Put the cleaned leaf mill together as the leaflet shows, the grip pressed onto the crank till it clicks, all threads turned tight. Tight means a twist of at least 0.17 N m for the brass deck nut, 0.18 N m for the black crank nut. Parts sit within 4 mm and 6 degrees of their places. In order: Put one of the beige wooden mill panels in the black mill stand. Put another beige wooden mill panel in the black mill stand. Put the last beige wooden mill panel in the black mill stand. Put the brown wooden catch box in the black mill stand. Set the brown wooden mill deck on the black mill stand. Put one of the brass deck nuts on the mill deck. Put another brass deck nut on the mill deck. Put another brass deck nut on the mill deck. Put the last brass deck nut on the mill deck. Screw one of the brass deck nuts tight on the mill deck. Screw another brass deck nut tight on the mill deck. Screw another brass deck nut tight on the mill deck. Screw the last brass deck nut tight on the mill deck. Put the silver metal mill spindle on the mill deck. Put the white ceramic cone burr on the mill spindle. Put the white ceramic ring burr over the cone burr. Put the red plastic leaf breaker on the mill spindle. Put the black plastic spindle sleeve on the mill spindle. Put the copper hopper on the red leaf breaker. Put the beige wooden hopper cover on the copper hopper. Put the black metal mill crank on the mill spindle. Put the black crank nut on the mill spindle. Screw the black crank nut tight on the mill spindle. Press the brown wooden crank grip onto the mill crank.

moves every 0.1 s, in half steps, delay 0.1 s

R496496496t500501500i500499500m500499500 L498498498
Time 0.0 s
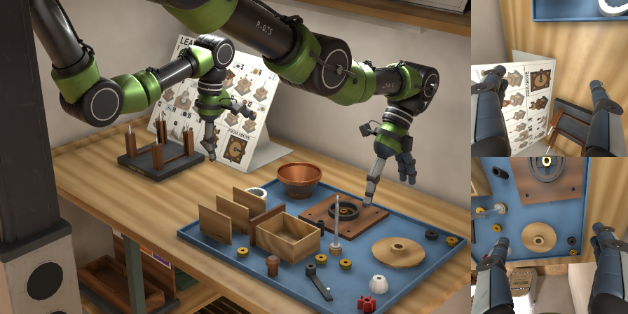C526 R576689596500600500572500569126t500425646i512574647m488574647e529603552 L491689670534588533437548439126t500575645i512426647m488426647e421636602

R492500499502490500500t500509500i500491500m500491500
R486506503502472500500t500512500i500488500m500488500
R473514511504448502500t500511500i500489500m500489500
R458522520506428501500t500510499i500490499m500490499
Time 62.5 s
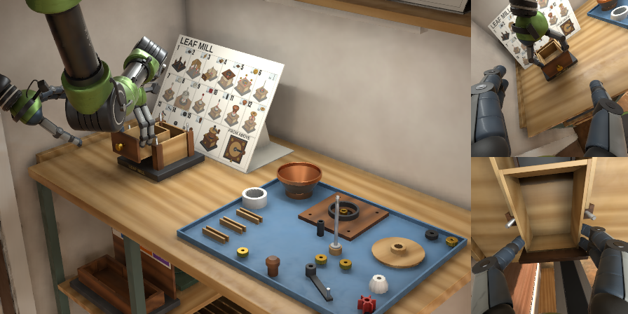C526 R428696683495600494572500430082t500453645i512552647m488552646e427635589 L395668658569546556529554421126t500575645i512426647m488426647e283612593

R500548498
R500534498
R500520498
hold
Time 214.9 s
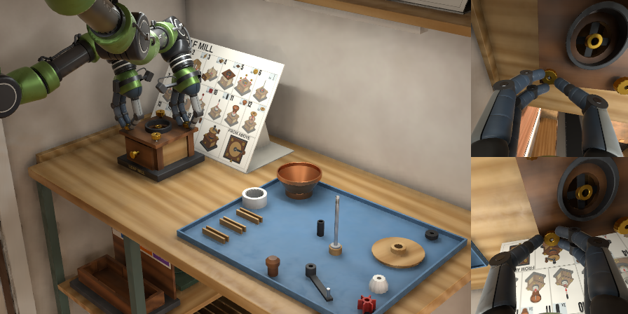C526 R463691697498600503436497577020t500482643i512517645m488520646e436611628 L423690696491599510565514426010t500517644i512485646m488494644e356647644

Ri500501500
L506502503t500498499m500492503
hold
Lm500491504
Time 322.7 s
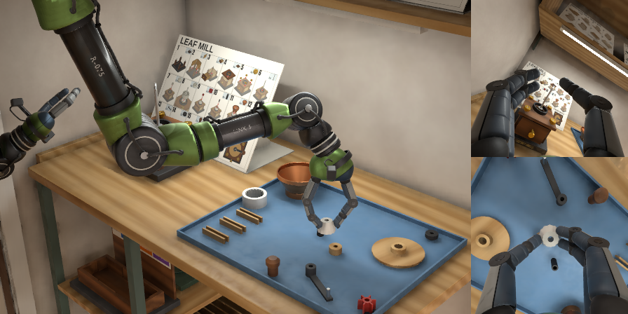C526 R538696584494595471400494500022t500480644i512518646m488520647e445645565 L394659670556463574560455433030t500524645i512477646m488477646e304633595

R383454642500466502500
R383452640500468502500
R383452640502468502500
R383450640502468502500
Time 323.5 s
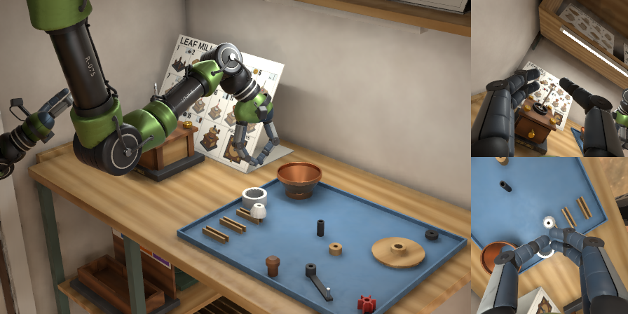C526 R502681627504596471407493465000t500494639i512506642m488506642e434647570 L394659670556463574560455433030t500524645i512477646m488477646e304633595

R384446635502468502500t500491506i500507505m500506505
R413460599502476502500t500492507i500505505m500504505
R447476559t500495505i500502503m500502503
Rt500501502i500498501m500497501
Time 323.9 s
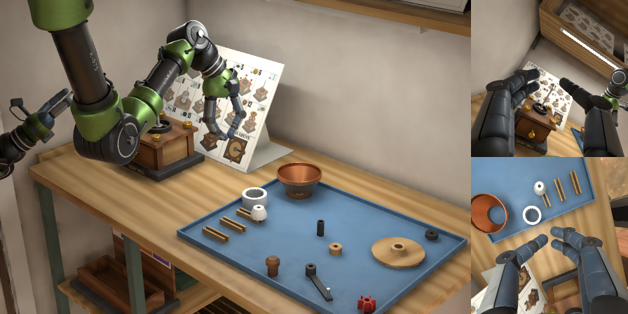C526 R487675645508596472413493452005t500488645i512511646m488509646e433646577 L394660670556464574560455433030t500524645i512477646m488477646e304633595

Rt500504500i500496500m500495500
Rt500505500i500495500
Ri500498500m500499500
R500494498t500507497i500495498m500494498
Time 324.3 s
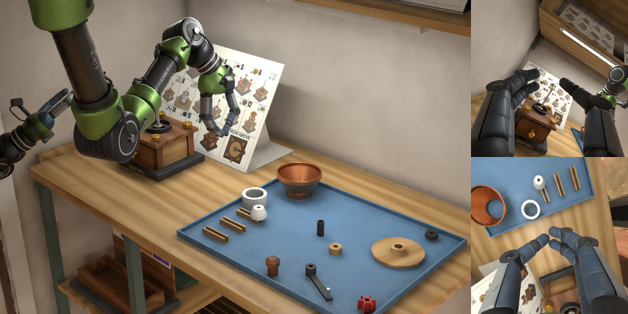C526 R487674646508596473413493451000t500493645i512506646m488505647e433645577 L394659670556464574560455433030t500524645i512477646m488477646e304633595

R499478494t500513493i500490495m500489495
R505476485t500513493i500490495m500489495
R517504464500500498500t500500498i500502499m500502498
R533542443500498498500t500481502i500519502m500517501
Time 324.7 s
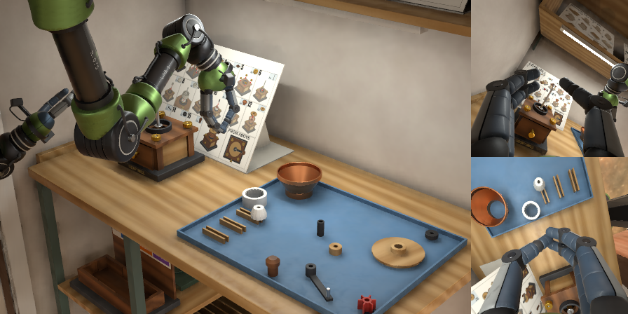C526 R487672644508596473413493451000t500496643i512504645m488503645e433646577 L394659670556464574560455433030t500524645i512477646m488477646e304633595

R551576423500498496500t500475502i500522502m500523501
R566594409t500475502i500524501m500525501
R577596398502498496500i500515500
R578592394501498494500t500493500m500509500
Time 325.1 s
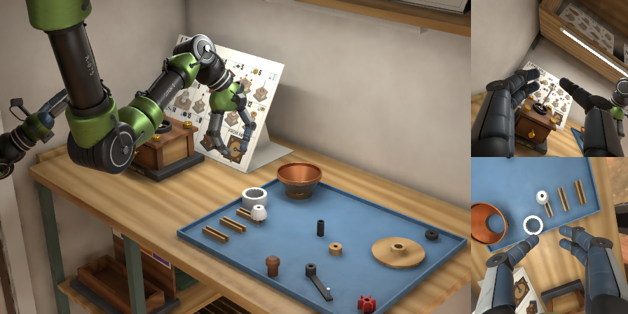C526 R497685631509596472413494450041t500470645i512528646m488528646e430648567 L394659670556464574560455433030t500524645i512477646m488477646e304633595

R569586399
R554580413501498494500
R535572440
R517562466
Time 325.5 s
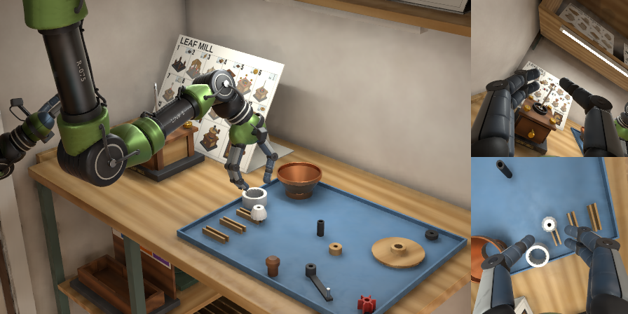C526 R507698618512596473414497450047t500468645i512531646m488531646e427649560 L394659669556464574560456433030t500524645i512477646m488477646e304633595

R507540487
hold
hold
hold
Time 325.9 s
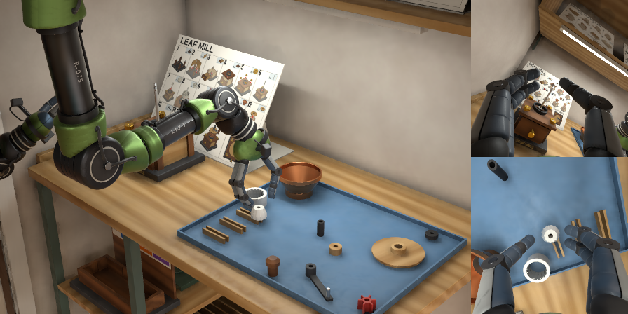C526 R508703616513596473414497449047t500468645i512531646m488531646e427649559 L394659670556464574560455433030t500524645i512477646m488477646e304633595

R498500498
hold
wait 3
R502500500
hold
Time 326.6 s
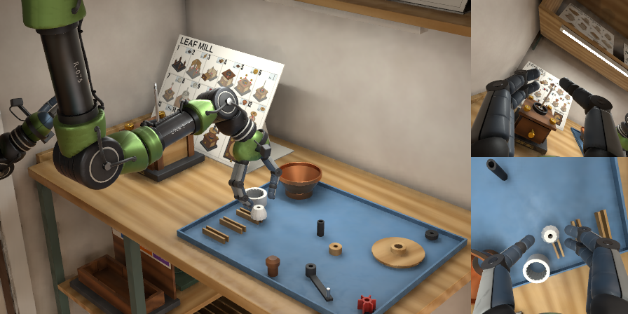C526 R507703616513596473414497449047t500468645i512531646m488531646e426649559 L394659670556464574560455433030t500524645i512477646m488477646e304633595

hold
R500498498
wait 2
R496506500500496500500
R494514501500492500500
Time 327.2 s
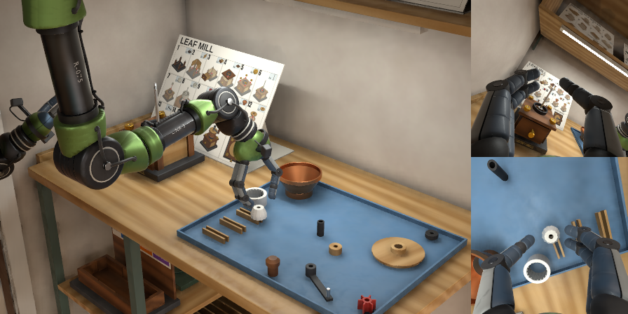C526 R508703616513596474414497449047t500468645i512531646m488531646e426649559 L394659670556464574560455433030t500524645i512477646m488477646e304633595

R494518501
R496516500
R498522500
R498530500
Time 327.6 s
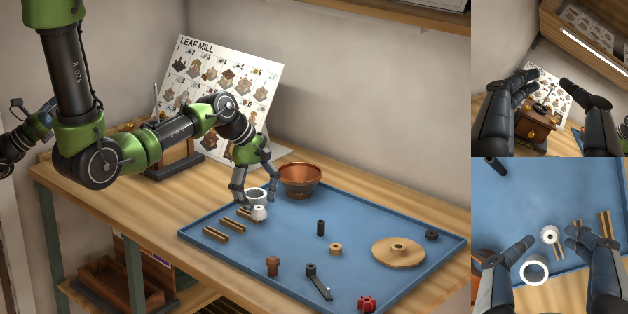C526 R507706616514596474416497446047t500468645i512531646m488531646e426649558 L394659670556463574560455433030t500524645i512477646m488477646e304633595

R500538500
R500540500
R500536498
R498528498t500504500i500496500m500496500
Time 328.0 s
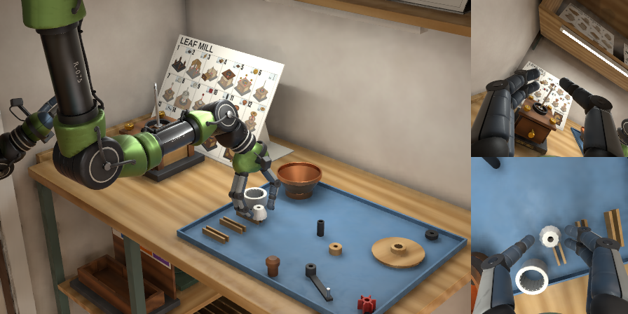C526 R507712616513596474416497446047t500468645i512531646m488531646e426649559 L394659670556464574560455433030t500524645i512477646m488477646e304633595

R498518498t500503500i500498500m500498500
Ri500497500m500498500
Rt500504500i500497500m500497500
R498500498t500509498i500493499m500493499
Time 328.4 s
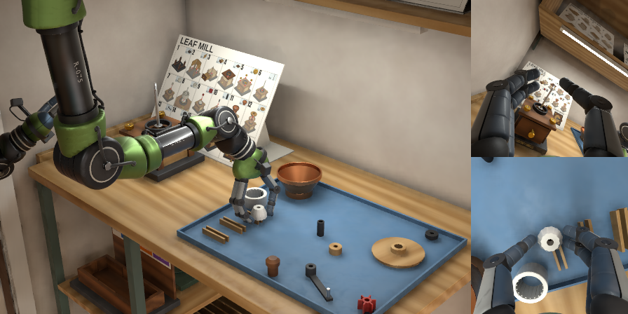C526 R507715616514596474416497446040t500471645i512528646m488528646e426649559 L394659670556464574560455433030t500524645i512477646m488477646e304633595

Rt500502500i500498500m500498500
R496498496t500497500i500501500m500501500
R494498497t500495501
Rt500503501i500497501m500497501
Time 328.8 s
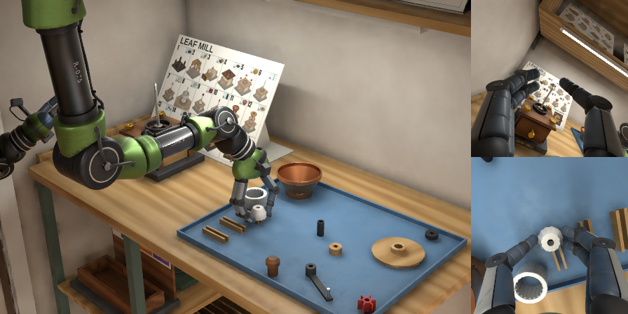C526 R507715616514596474416497446037t500472645i512527646m488527646e426649558 L394659670556464574560455433030t500524645i512477646m488477646e304633595

Rt500504500
R498500498t500505500i500495500m500496500
Rt500505500i500494500m500494500
Rt500501500i500499500m500494500
Rt500501500i500499500m500499500
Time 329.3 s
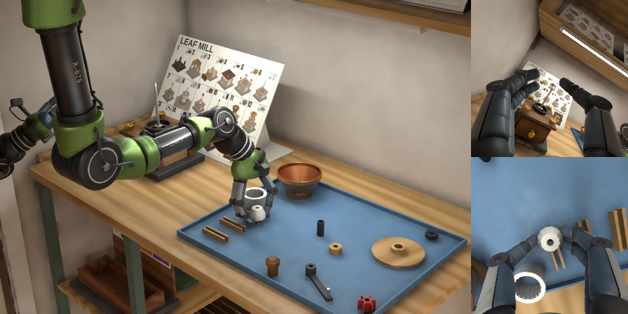C526 R506715616514596474416497446030t500476646i512523647m488522647e426649558 L394659670556464574560455433030t500524645i512477646m488477646e304633595

Rt500506498i500495498m500497498
Rt500512496i500491497m500493497
hold
hold
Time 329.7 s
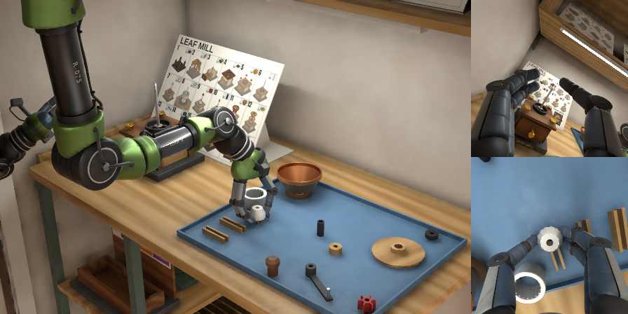C526 R506715616514596474416497446027t500477645i512522647m488521646e426649558 L394659670556464574560455433030t500524645i512477646m488477646e304633595

R498494500i500490497
R498488500
R500482500t500510497i500489497
R500476500m500494498
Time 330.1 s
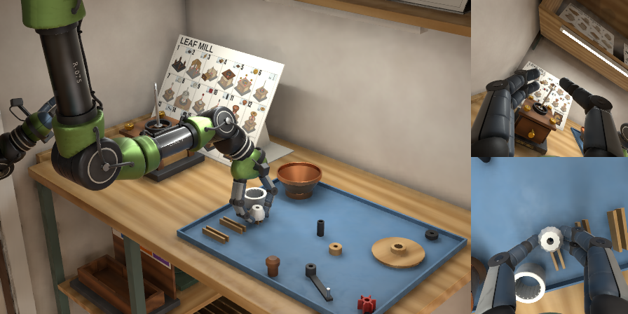C526 R506714616514596474416497446026t500478645i512523647m488520646e426649558 L394659670556463574560455433030t500524645i512477646m488477646e304633595

R500474500t500511497
R500474498i500488496m500494498
R498478498t500513496i500487496m500493498
R500482498
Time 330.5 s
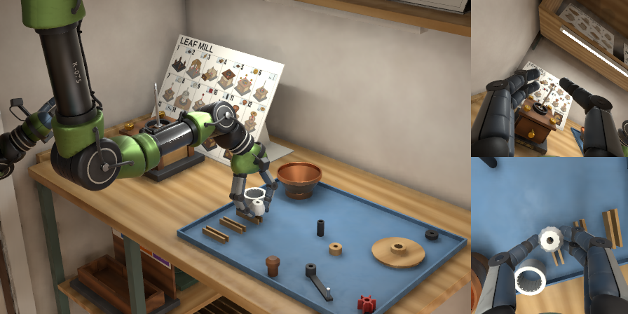C526 R506710616514596474416497446025t500478645i512523647m488519646e425649558 L394659670556464574560455433030t500524645i512477646m488477646e304633595

hold
Ri500486496
hold
hold
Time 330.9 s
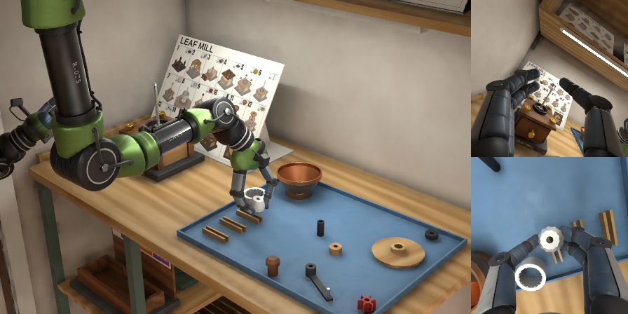C526 R506709616514596474416497446024t500479645i512523647m488517645e425649558 L394659670556464574560455433030t500524645i512477646m488477646e304633595

R496504502
R494512503
R492518503
R492524503
R494524503
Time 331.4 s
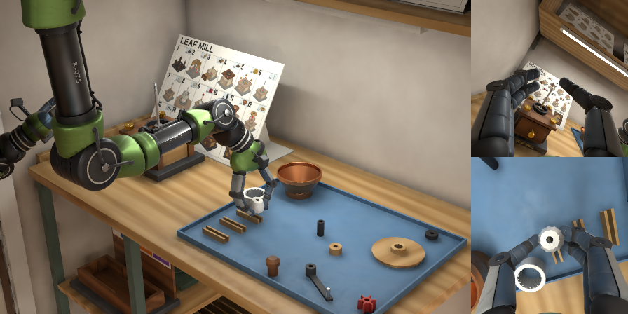C526 R506711616514596474416497446024t500479645i512523647m488517645e425649558 L394659670556464574560455433030t500524645i512477646m488477646e304633595

R498522500m500496499
R498518500
R500512498t500509497i500489497m500497499
R500508500t500503499i500496499m500498500
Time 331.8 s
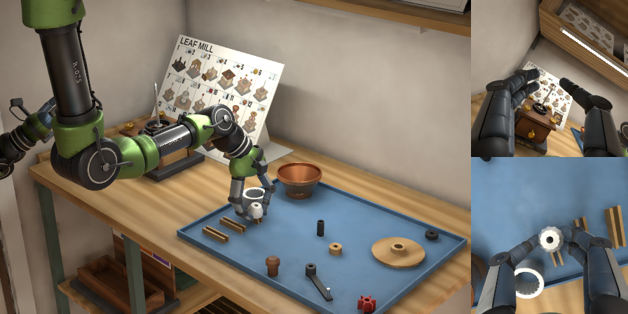C526 R505714616513596474416497446025t500479645i512523647m488518646e425649558 L394659670556463574560455433030t500524645i512477646m488477646e304633595

Rt500499500i500501500m500500499
R500502500t500498500i500502500m500501500
Rt500497500i500503500m500503500
Rt500496500i500504500m500504500
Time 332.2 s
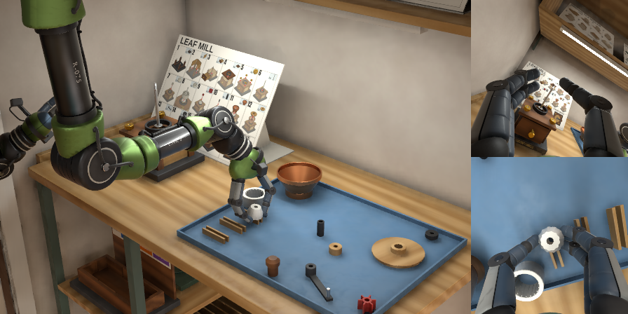C526 R505715616514596474416497446029t500477645i512525647m488520646e426649558 L394659670556463574560455433030t500524645i512477646m488477646e304633595

Rt500493500i500505499m500509500
Ri500503500
Rm500506501
hold
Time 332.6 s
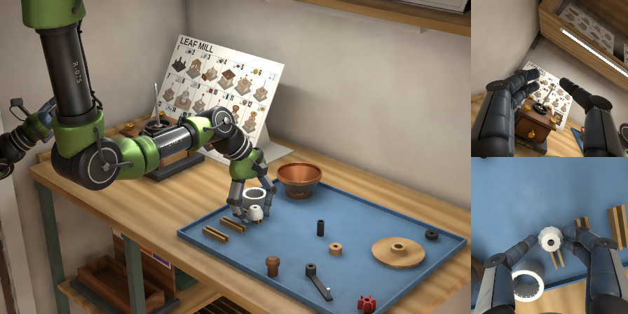C526 R505715616514596474416497446041t500470645i512529647m488528646e426649558 L394659670556463574560455433030t500524645i512477646m488477646e304633595

hold
hold
R500496500498502504500
R500494500495502509500t500503501i500495500m500496500
Rt500504501m500495500
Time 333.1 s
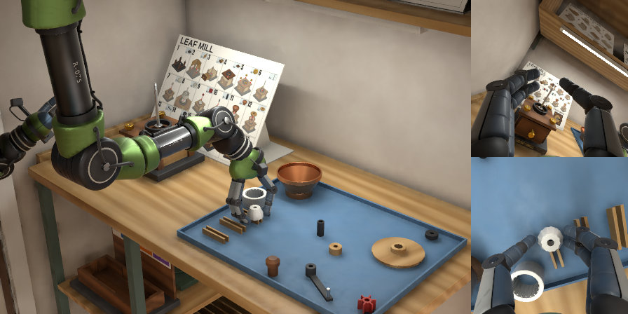C526 R505714616512596473415496447042t500470645i512529647m488529647e426649559 L394659670556463574560455433030t500524645i512477646m488477646e304633595

Rt500504500i500494500m500495500
R498498500t500505500i500494500m500495500
Rt500506500i500494500m500495500
Ri500494500m500495500
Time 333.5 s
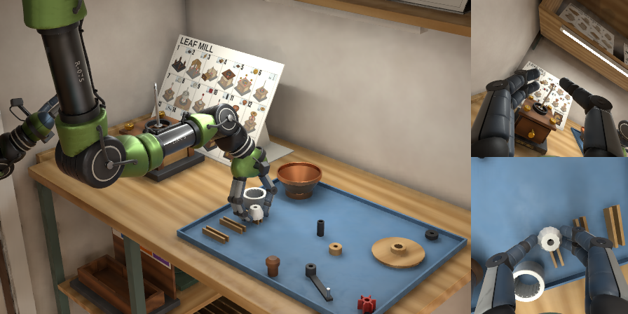C526 R505714616510595472415493447031t500475646i512523647m488523647e427649560 L394659670556464574560455433030t500524645i512477646m488477646e304633595

Rt500500499i500500499m500498500
Rt500506498i500495498m500496499
Rt500511496i500491497m500493497
Rt500515495i500488496m500490496
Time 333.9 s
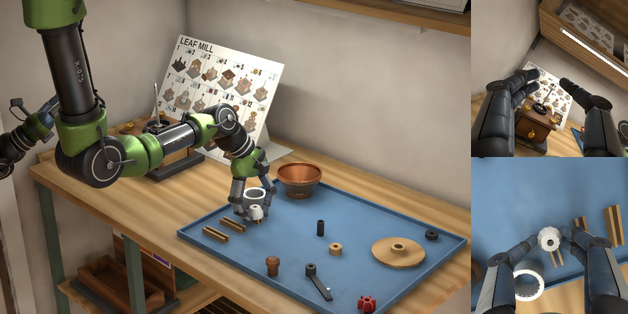C526 R505714616510595472415493447029t500476645i512522647m488522647e427649560 L394659670556464574560455433030t500524645i512477646m488477646e304633595

Ri500489497m500490497
hold
Rt500513496
hold
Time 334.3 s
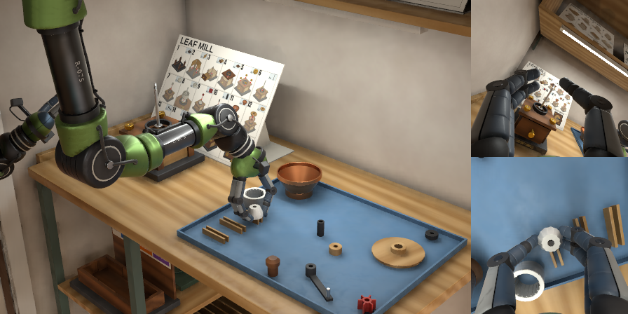C526 R505714616510595472415493447028t500477645i512522647m488522646e427649560 L394659670556464574560455433030t500524645i512477646m488477646e304633595

hold
R500492498
R500486498
R500478498
R498474500
R498470500
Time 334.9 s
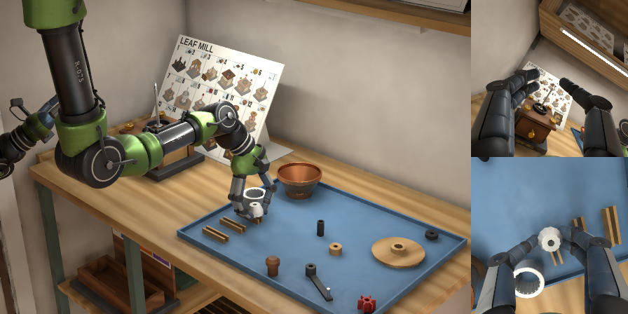C526 R505712616510595472415493447028t500477645i512522647m488522646e427649559 L394659670556464574560455433030t500524645i512477646m488477646e304633595

R498468500
R498472500
R500478500
hold
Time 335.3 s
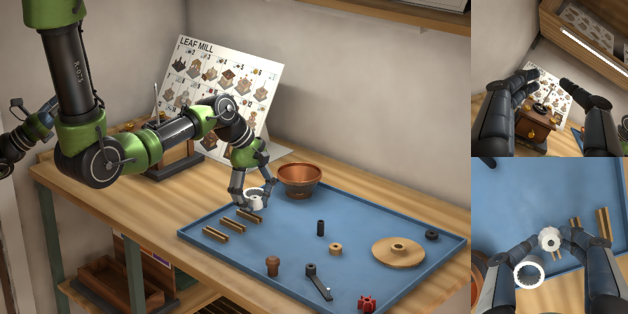C526 R505707617510595472415493447028t500477645i512522647m488522646e427649559 L394659670556463574560455433030t500524645i512477646m488477646e304633595

hold
hold
hold
R489480511
R478460526500496500500
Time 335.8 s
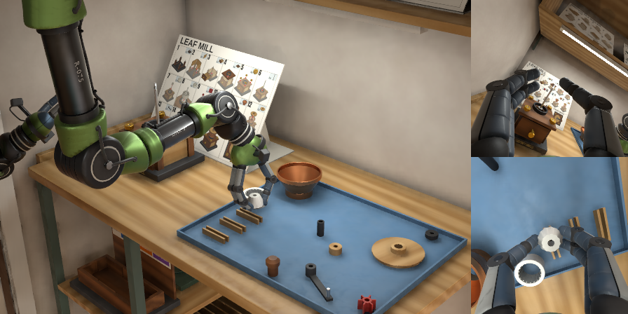C526 R505707617510595472415493447028t500477645i512522647m488522646e427649559 L394659670556464574560455433030t500524645i512477646m488477646e304633595

R457440556500492500500
R436430584500488502500
R420424606500486502500
R409422619502484502500
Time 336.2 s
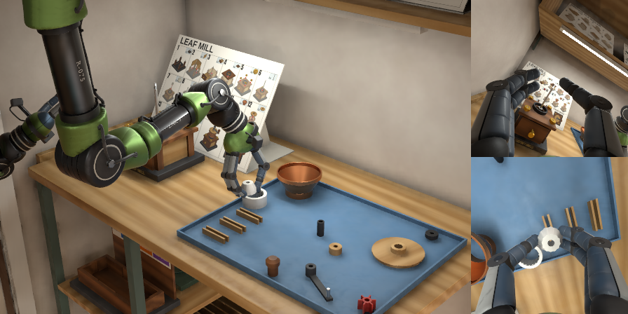C526 R499698625511595472418493444028t500477645i512522647m488522646e428648562 L394659669556463574560455433030t500524645i512477646m488477646e304633595

R403422624502484502500
R402422628502484502500
R402422628502484502500
R401422626500482502500
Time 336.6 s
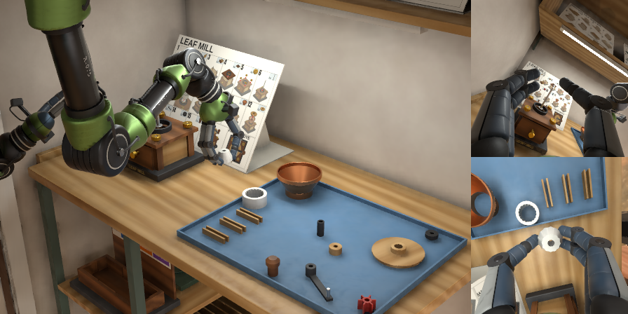C526 R484686645513596474423493437028t500477645i512522647m488522646e429647572 L394659670556464574560455433030t500524645i512477646m488477646e304633595

R401420626500482502500
R401418624500482502500
R401418624502482502500
R399418624502482502500
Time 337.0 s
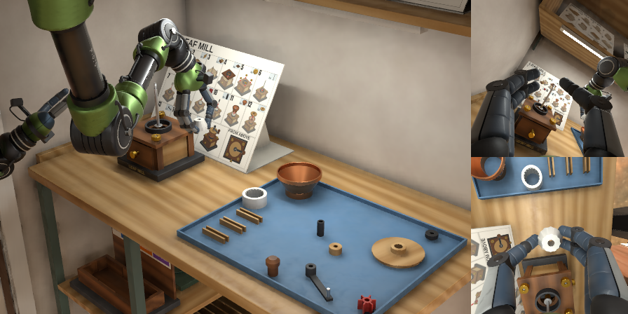C526 R469674665515596475429493430028t500477645i512522647m488522646e429643587 L394659670556464574560455433030t500524645i512477646m488477646e304633595

R399418624502482502500
R399420622502482502500
R402426616502484502500
R410438607502484502500
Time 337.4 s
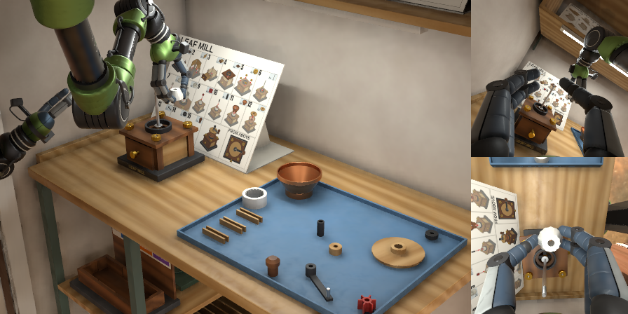C526 R454662684517596477437493423028t500477645i512522647m488522646e425634604 L394659670556464574560455433030t500524645i512477646m488477646e304633595

R431470581
R455500552502492502500
R476514524
hold
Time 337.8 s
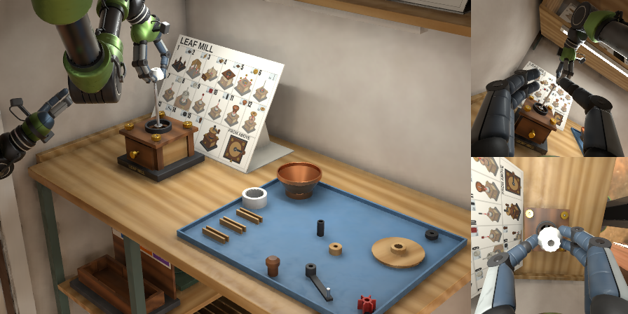C526 R443658698518596479441493419028t500477645i512522647m488522646e422628613 L394660670556464574560455433030t500524645i512477646m488477646e304633595

hold
hold
hold
hold
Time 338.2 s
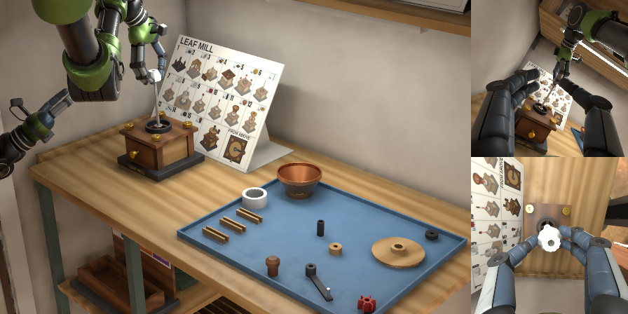C526 R443659698517596479442493419028t500477645i512522647m488522646e422628613 L394659670556464574560455433030t500524645i512477646m488477646e304633595

hold
hold
R502498496
R501498494
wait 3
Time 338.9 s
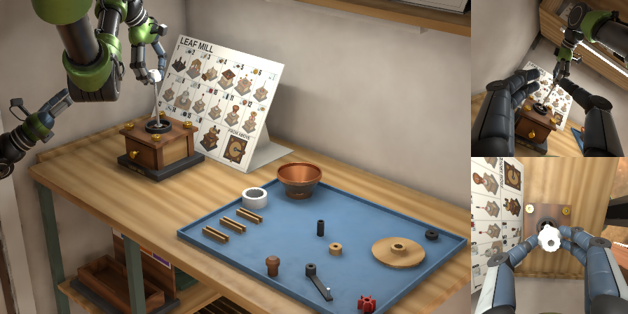C526 R443659698517596479442493419028t500477645i512522647m488522646e422629612 L394660670556464574560455433030t500524645i512477646m488477646e304633595

R504504498498500496500
R506510497495500494500
R504512498
R502512498
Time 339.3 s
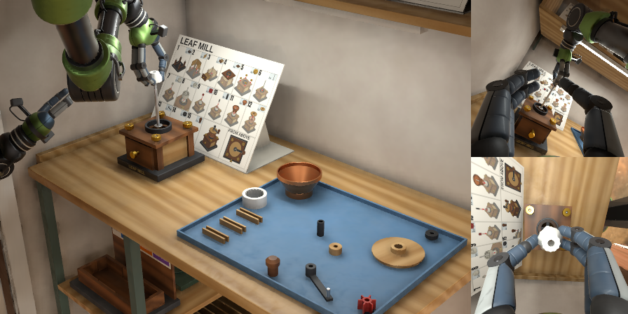C526 R443660698519596478442493419028t500477645i512522647m488522646e422628613 L394660670556464574560455433030t500524645i512477646m488477646e304633595

R500510498t500512497m500489497
R500512496
hold
Rt500508498i500492498m500493498
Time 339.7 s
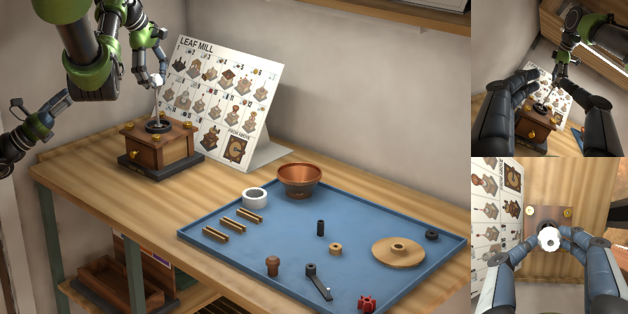C526 R443662698520595477442493419028t500477645i512521647m488521646e422628613 L394660670556464574560455433030t500524645i512477646m488477646e304633595

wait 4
R502498496
hold
R502502496
R500516496
